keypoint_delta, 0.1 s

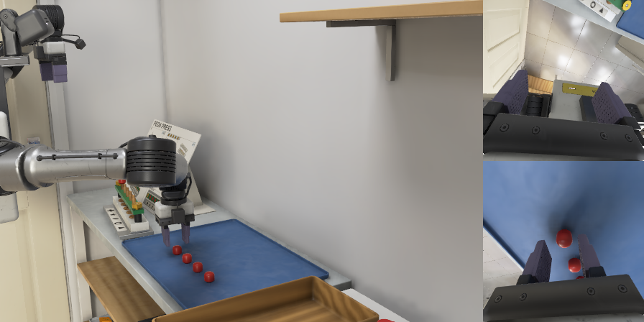R -193 548 1481, 0 100 0, 93 0 36, 41. L -562 128 1746, 0 100 0, 60 0 -80, 94. Base. Camera 596, -1 22 97, 100 3 0

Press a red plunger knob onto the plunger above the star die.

R501515500 L500500500
